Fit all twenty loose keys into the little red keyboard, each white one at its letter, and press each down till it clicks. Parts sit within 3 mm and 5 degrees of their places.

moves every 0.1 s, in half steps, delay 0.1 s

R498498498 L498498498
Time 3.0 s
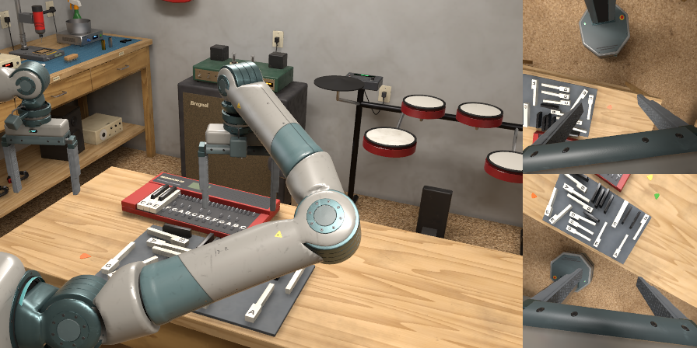C526 R490649518500600500600500496128e527621453 L376662557500600500400500504128e294609541

R498496498 L498500498
R498490498e500492502 Le502500504
R496480498e500482502 Le499494506
R496470498e500470502 L496500498e499488508
R496462498e500462502 Le497484510
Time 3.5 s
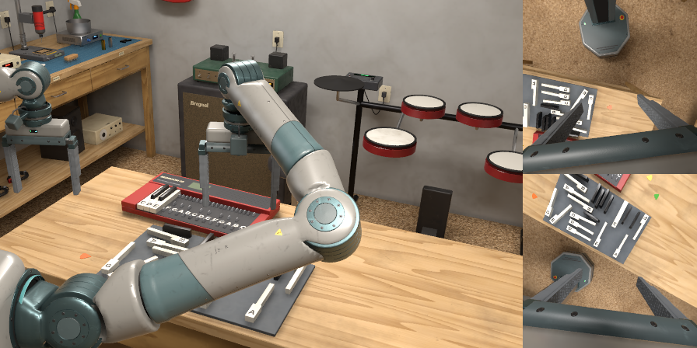C526 R490647518500600500600500496128e527620453 L377662557500600500400500504128e294608541

R496454498e500456502 Le497482512
R498448498e500450502 Le497478512
R498446498e500448502 Le499476514
R498446498e500446502 Le499476514
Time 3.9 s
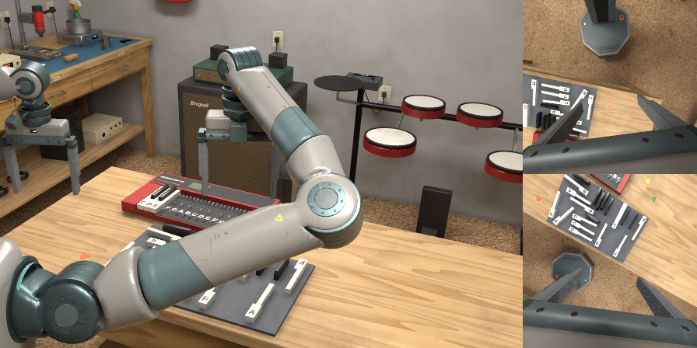C526 R490640518500600500600500496128e527613453 L376662557500600500400500504128e293605543

R498446498e500448502 L498498498e499476512
R496450498e500452502 Le499478512
R496456498e500458502 Le499482510
R496464498e500466502 L498496498e501486508
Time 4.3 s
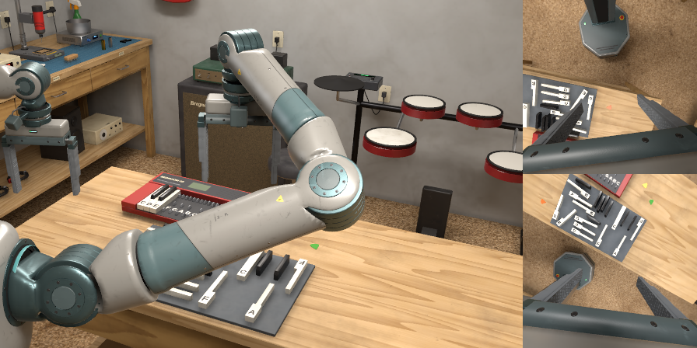C526 R490632518500600500600500496128e527605453 L376662557500600500400500504128e292601544

R498474498e500474502 Le501490506
R498482498
hold
hold
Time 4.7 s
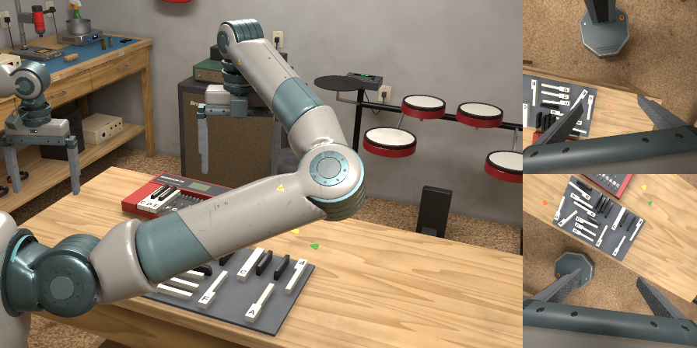C526 R490628518500600500600500496128e527600453 L376662557500600500400500504128e292599545

hold
hold
B501500495
B504499486
B507498474
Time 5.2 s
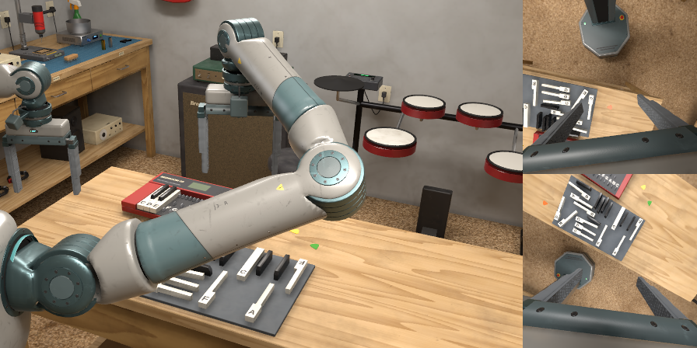C526 R491628517500600500600500495128e527600452 L377662557500600500400500505128e292598546

R500500498 B511497463
B513497453
B516496443
B518495435
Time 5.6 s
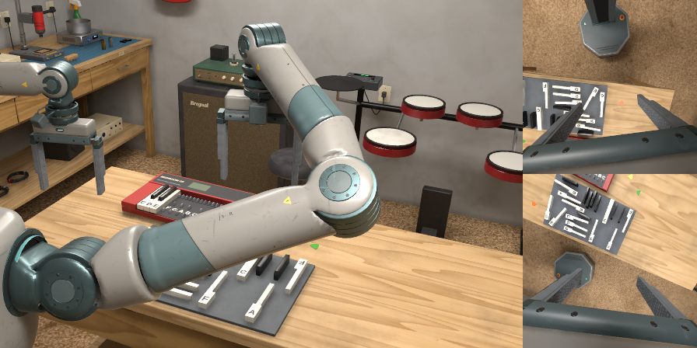C526 R502628508500600500599500484128e530600440 L394662559500600500401500516128e306599556

B520494428
B521494423
B522493418
B523493416
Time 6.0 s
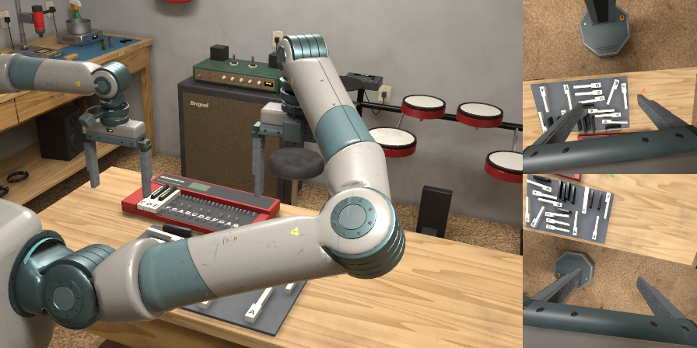C526 R518628486500600500593500464128e532600415 L423662559500600500407500536128e335598573

B523493415
B523493416
B522493419
B521494424
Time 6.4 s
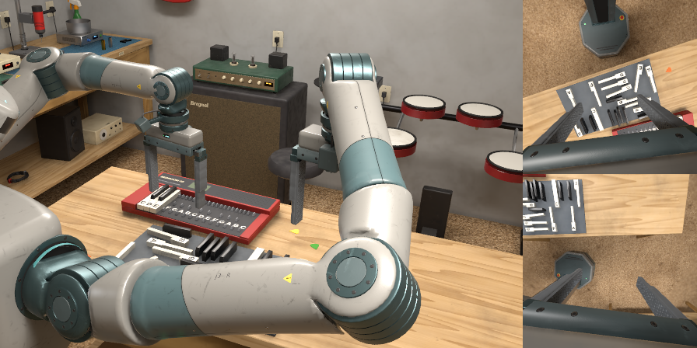C526 R532628457500600500582500443128e528600385 L457662550500600500418500557128e375598585

B519495429
B518495436
B515496445
B512497455
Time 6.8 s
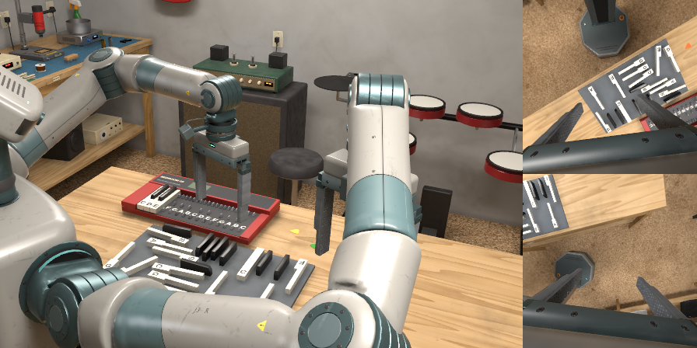C526 R537628432500600500569500428128e520600361 L482662538500600500431500572128e410598588

B509498465
B507498476
B504499488
hold
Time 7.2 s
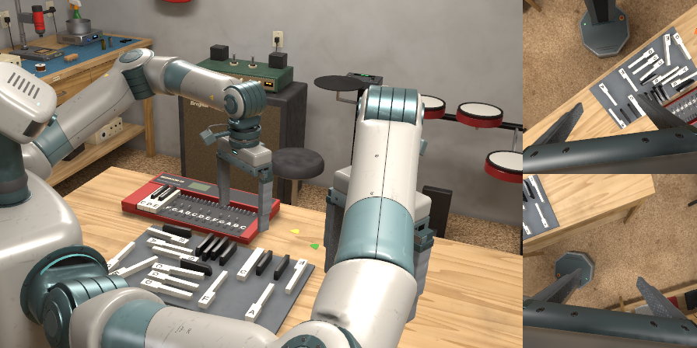C526 R538628419500600500563500422128e513600349 L492662530500600500438500578128e428598587

hold
hold
hold
hold
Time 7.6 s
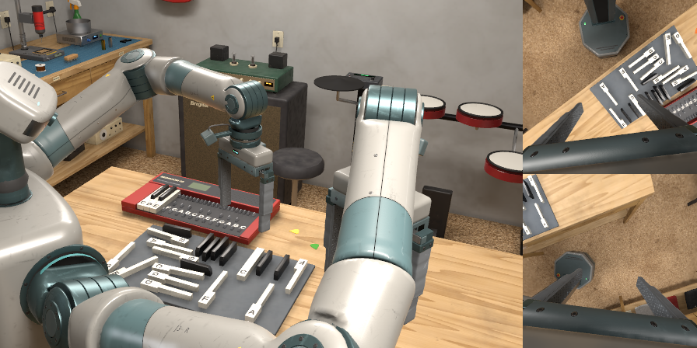C526 R538628420500600500562500422128e513600349 L493662531500600500438500578128e429598587

L496504502500490500460
L493510505500478500460
L489518509500458500460
L485524511500442500460
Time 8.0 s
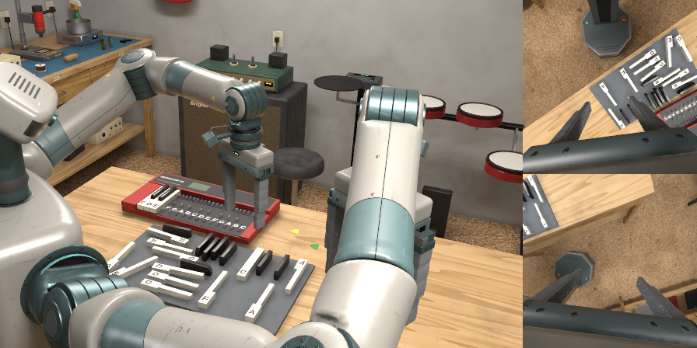C526 R538628419500600500562500422128e513600349 L492663531500600500433500574088e429599587

L483530512500430500460
L483534514500422500472
L483536514500418498500e485496511
L482538516500416500500e485496511
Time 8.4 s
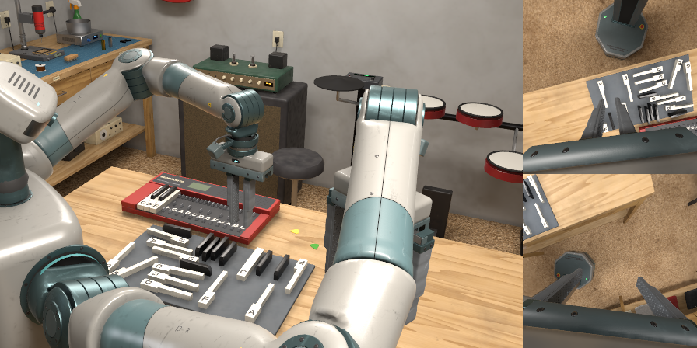C526 R538628419500600500562500422128e513600349 L490668533500600500410500544024e427599589

L481538514500414500500e485494509
L481538514500414500500e487498509
L481538514500414500500e487498509
L482538516500416498500e487498509
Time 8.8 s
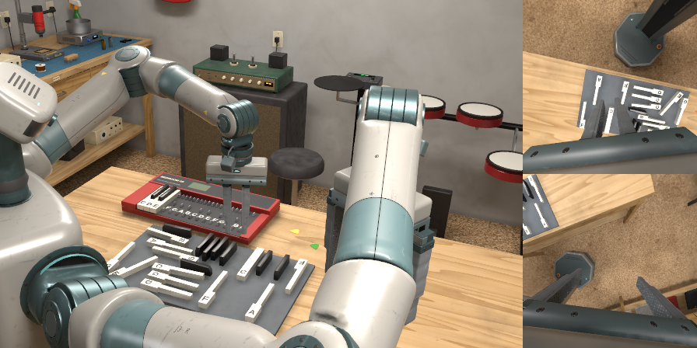C526 R538628419500600500562500422128e513600349 L488674535500600500400500498024e424598590

L483538514500416498500e489500509
L482538516500416500500e489500509
L483538514500414500500e491500507
L483538514500414500500e491500507
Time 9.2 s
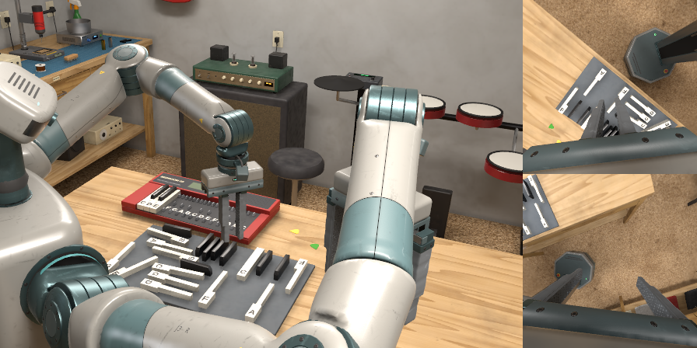C526 R538628419500600500562500422128e513600349 L486681537500600500411500454024e422597592

L481538514500414500500e491498505
L482538516500414500500
L480538516500416500500
L482538516500416500500
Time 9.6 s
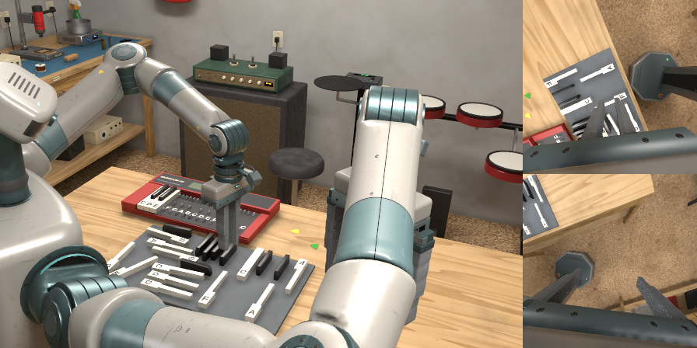C526 R538628419500600500562500422128e513600349 L483687540500600500442500418024e420597592

L483538514500416498500
L483538514500414498500e496498502
L483538514500414500500e498500502
L483538514500414500500e500500500
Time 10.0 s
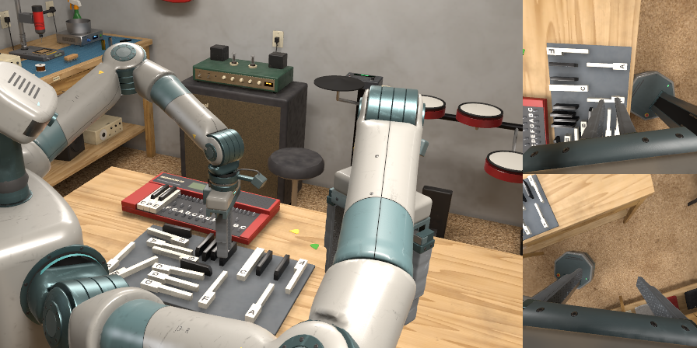C526 R538628420500600500562500422128e513600349 L481693542500600500485500401024e419597593

L481538514500414500500e500504502
L480538516500414500500e498502502
L483538514500416500500e500502502
L482538516500416500500e502504500
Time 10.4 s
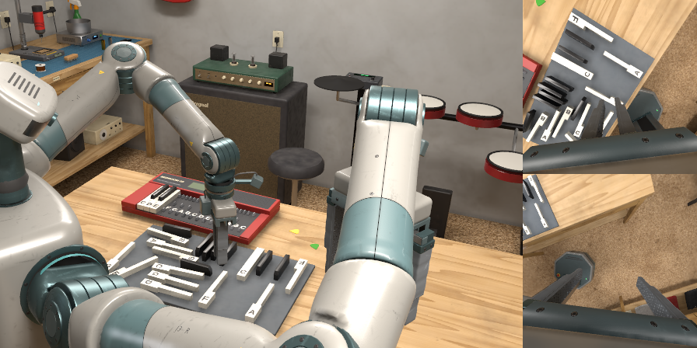C526 R538628419500600500562500422128e513600349 L478700544500600500532500405024e419597594

L483538514500416500500e502504500
L483538514500416500500e502504500
L483536514500418500500
L483534514500424500500
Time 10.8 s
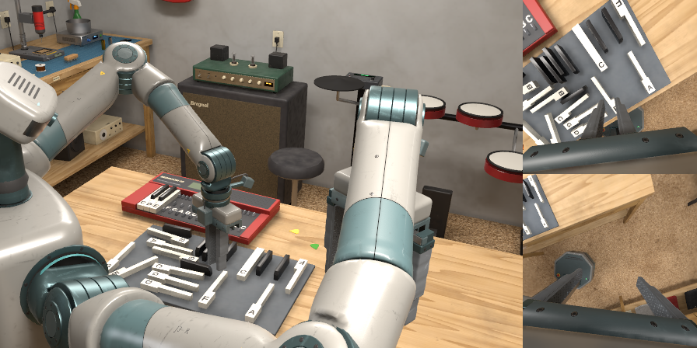C526 R538628419500600500562500422128e513600349 L476706546500600500571500429024e418597594

L485528511500436500500
L487522509500452500500
L491520505500470500500
L496522504
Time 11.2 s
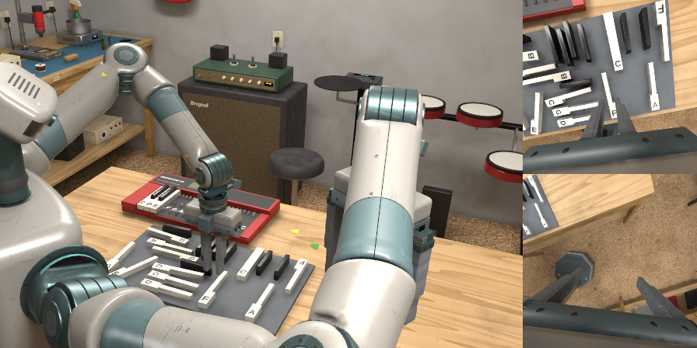C526 R538628419500600500562500422128e513600349 L474711548500600500590500457024e418598594

L498522502
L498518500
L498510500
hold
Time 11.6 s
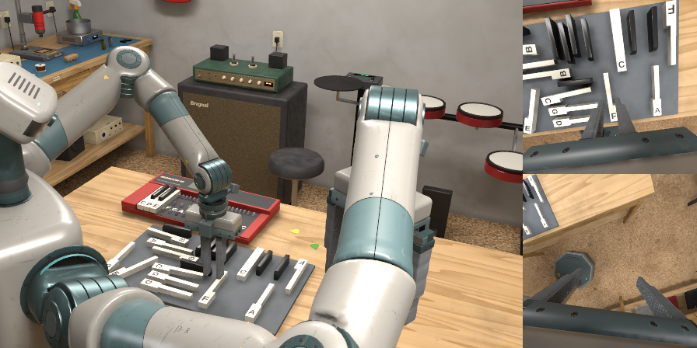C526 R538628419500600500562500422128e513600349 L474714548500600500592500461024e419600594

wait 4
L496498500
hold
hold
L496498502
hold
hold
L496514500
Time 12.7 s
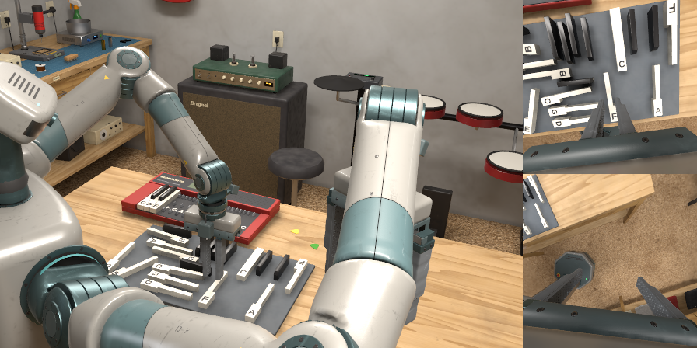C526 R538628419500600500562500422128e513600349 L474714548500600500592500461024e419600595

L496528500e509532507
L496542500e508554517
L496544502e509552515
L498536502e507540511
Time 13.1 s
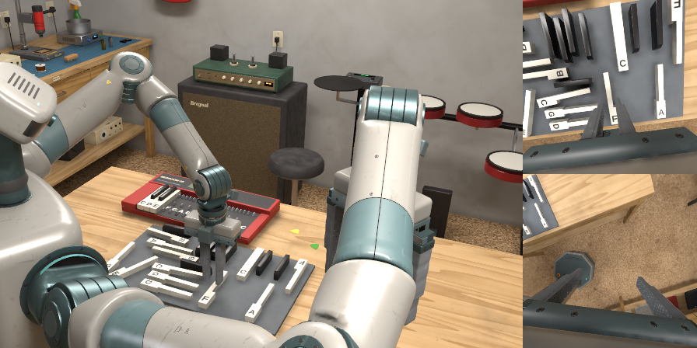C526 R538628419500600500562500422128e513600349 L473719548500600500592500461024e420603595

L498526502e508526505
L496516500e506518503
hold
hold
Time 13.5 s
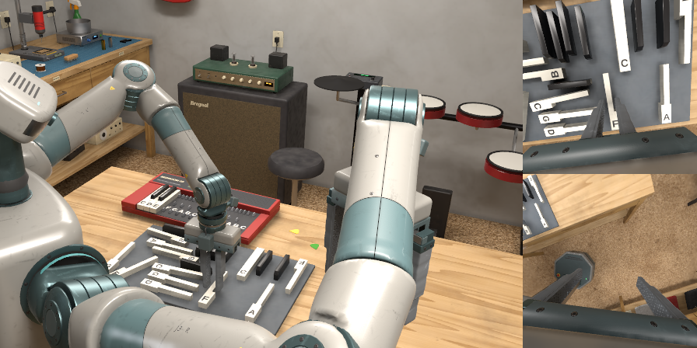C526 R538628419500600500562500422128e513600349 L473723549500600499592500461024e421609597

hold
hold
L498498500500500498476
hold
hold
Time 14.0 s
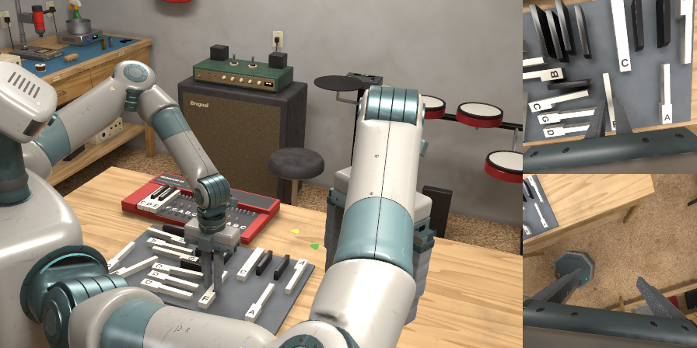C526 R538628419500600500562500422128e513600349 L473724548500600500592500461012e421609597

hold
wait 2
L498468500
L496436502
L493416513
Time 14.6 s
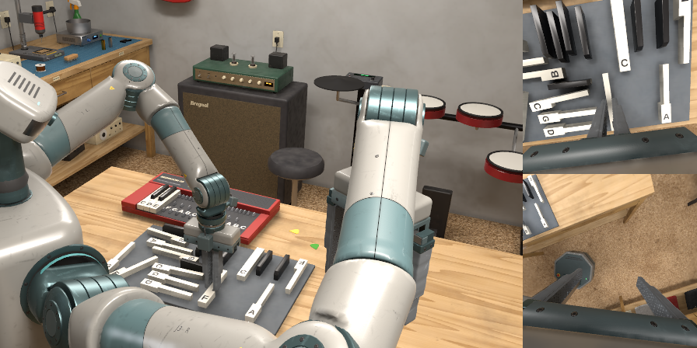C526 R538628420500600500562500422128e513600349 L473722548500600500592500461011e421609597

L485416531
L474434562
L463452591500500502500
L453472618e401496547
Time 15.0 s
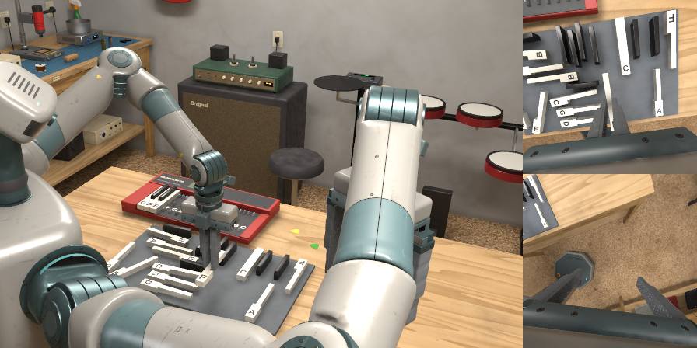C526 R538628419500600500562500422128e513600349 L471709554501600500592499461011e413601599

L447486634500502502500e395512550
L444494641e384538557
L444498643502502500500e382548555
L444500645e389546546
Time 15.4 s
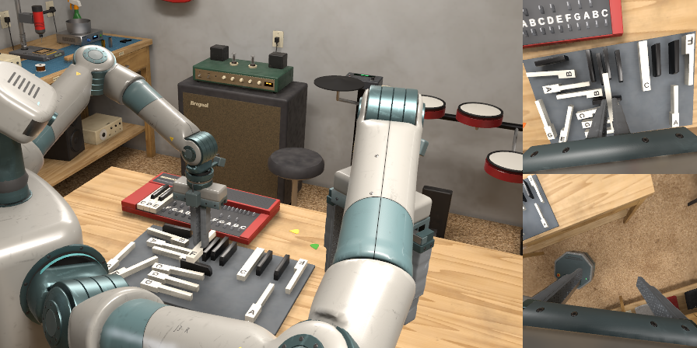C526 R538628420500600500562500422128e513600349 L463707574500600499592500460011e396602607

L444500645e398532533
L444500645502502500500e401540529
L444500645e405548525
L444498645
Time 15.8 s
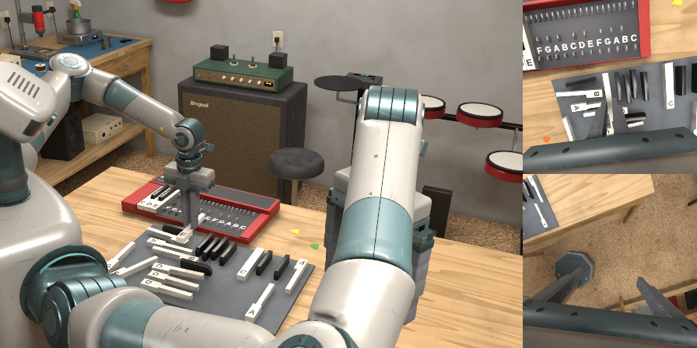C526 R538628419500600500562500422128e513600349 L455707597500600500591500459011e378609613

L444500645
L444498643
L444500643502502500500
L444498643e459520504
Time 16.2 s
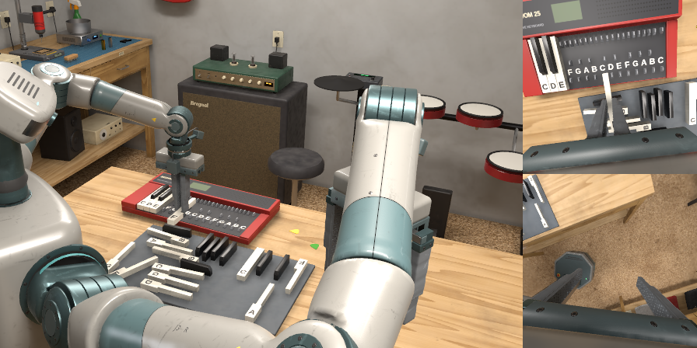C526 R538628420500600500562500422128e513600349 L446707620500600499591500459011e365616616

L446498642e474518504
L449500632e482514502
L455506616e494518503
L463512591e500514502
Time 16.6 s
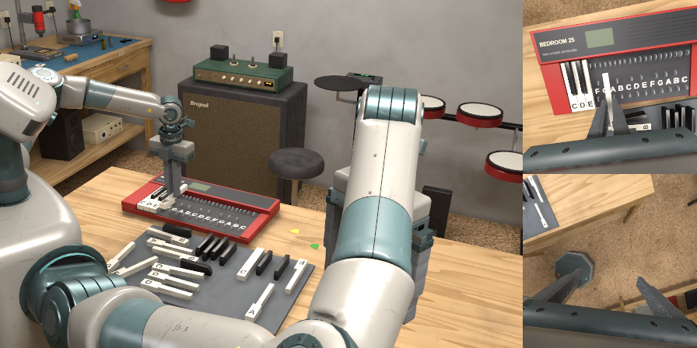C526 R538628420500600500562500422128e513600349 L437707642500600499591500458011e358619616

L474518564
L484518537
L492516517
L498510504
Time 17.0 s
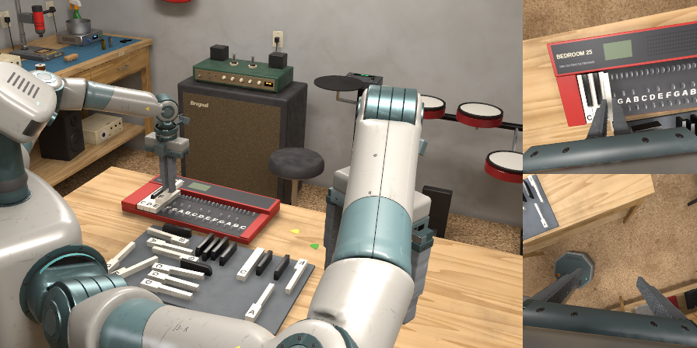C526 R538628420500600500562500422128e513600349 L433710652500600500591500458011e358621617

hold
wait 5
L500498498
hold
hold
